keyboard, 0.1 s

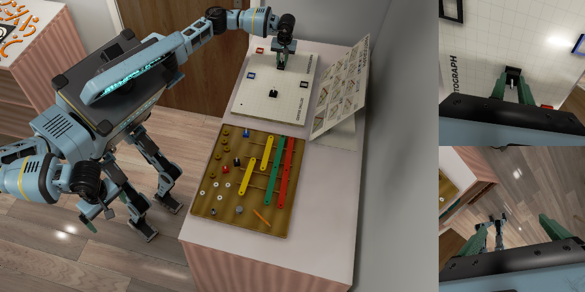R -374 1003 494, 0 100 0, -62 0 -78, 110. L 250 1186 1362, 0 100 0, -96 0 27, 24. Base. Camera 1239, -3 80 59, 100 4 0

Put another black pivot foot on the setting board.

L> f2 x6
